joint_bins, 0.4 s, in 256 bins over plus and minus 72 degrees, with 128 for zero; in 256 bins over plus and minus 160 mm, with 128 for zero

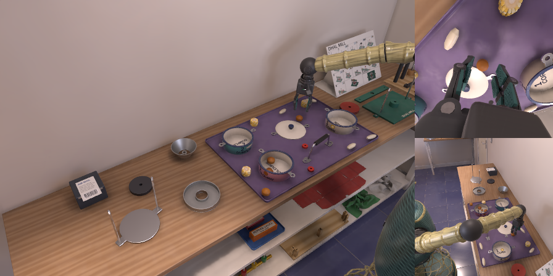R joints 140 34 25 88 -46 -68 85, 812 -365 91, 0 -1 -100, -90 -44 1, 50. Torso joints 498. Base. Camera 134 975 1087, 55 -53 -65, -71 -71 -3

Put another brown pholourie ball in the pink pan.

128 129 128 128 127 128 128 115 128 128 128 128
